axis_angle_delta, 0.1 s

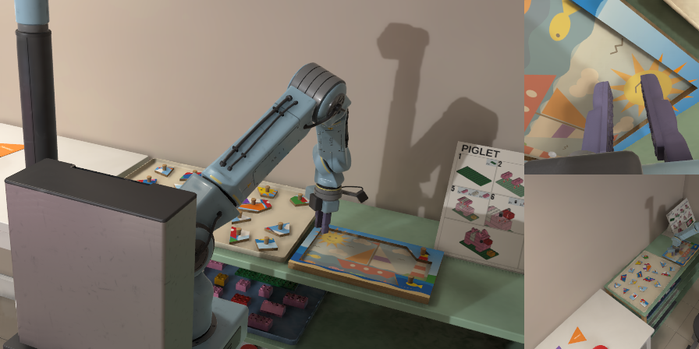R 599 -139 68, 0 0 -100, 68 73 0, 22. Base. Camera -909 -512 859, 86 32 -39, 37 -93 7

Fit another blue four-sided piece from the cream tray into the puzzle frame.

position: 1.9 5.1 0.0; rotation: 0.05 0.04 1.00 4.9
base: 0.0 0.0 0.0
